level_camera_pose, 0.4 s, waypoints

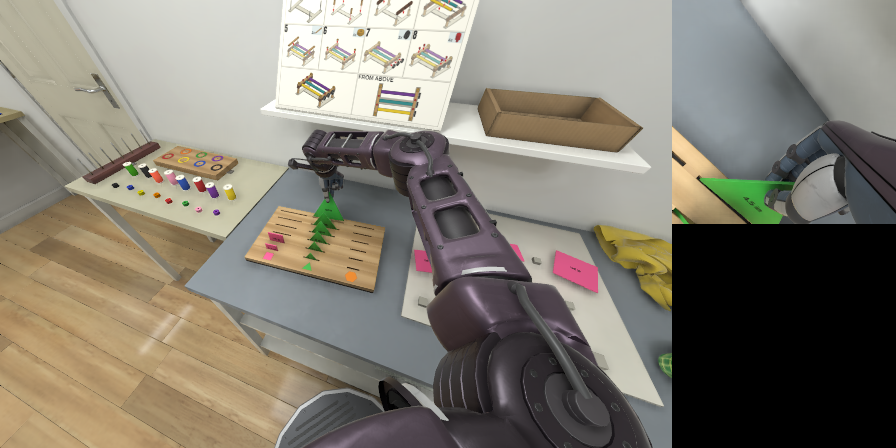R -24 465 547, 3 96 -28, 25 27 93, 0, tips 13 30 104, 20 43 105, 6 43 105, -8 35 50, -18 34 45. Base. Head -28 47. Camera 559, 0 73 68, 100 0 0
R494616387503596472525527593000t500500500i500500500m500500500r500500500l500500500 B500500500 E500500

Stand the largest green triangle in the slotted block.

R494617387505596474527524593000t501504499i499499500m500498499l501500499
